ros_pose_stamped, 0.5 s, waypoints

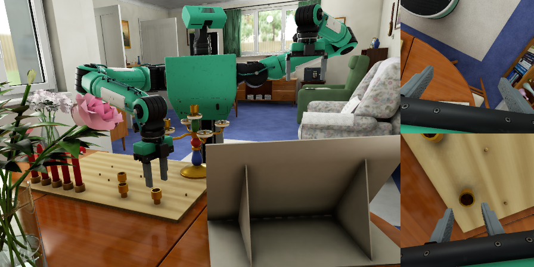R 691 -84 92, 0 0 -100, -83 56 0, 46. L 352 406 344, 0 0 -100, 0 100 0, 110. Base. Camera 1427 134 427, -96 -11 -26, -10 99 -5
right_pose: {position: {x: 0.6906, y: -0.0841, z: 0.0921}, orientation: {x: 0.471, y: -0.882, z: 0.002, w: 0.002}}
right_gripper: {position: 0.0464}
left_pose: {position: {x: 0.3519, y: 0.4065, z: 0.3439}, orientation: {x: 0.000, y: -1.000, z: 0.001, w: 0.001}}
left_gripper: {position: 0.1100}
base: {forward: 0.0000, left: 0.0000, turn_left: 0.000}

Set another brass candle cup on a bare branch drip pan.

right_pose: {position: {x: 0.6879, y: -0.0886, z: 0.0491}, orientation: {x: 0.471, y: -0.882, z: -0.001, w: 0.000}}
left_pose: {position: {x: 0.3523, y: 0.4064, z: 0.3437}, orientation: {x: 0.000, y: -1.000, z: 0.001, w: 0.001}}
base: {forward: 0.0000, left: -0.0001, turn_left: 0.000}
